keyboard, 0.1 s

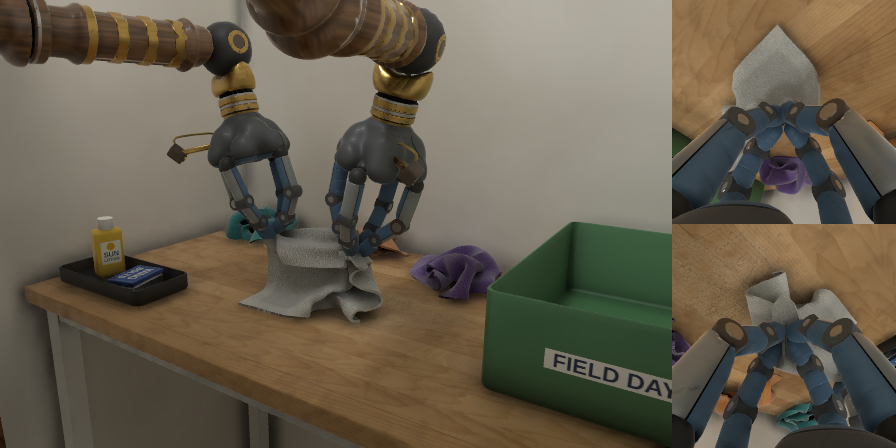R 33 224 777, -22 97 14, -83 -26 50, 4, tips 0 -12 179, 15 2 179, 5 12 178, -15 0 179. L -107 225 861, 22 96 -14, -82 26 50, 4, tips 0 7 178, 5 -5 178, -1 -17 172, -18 -4 178. Base. Camera 339, 0 25 97, 100 0 0

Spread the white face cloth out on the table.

R> d4 f4 w6 x4 L> d3 f5 w6 x4
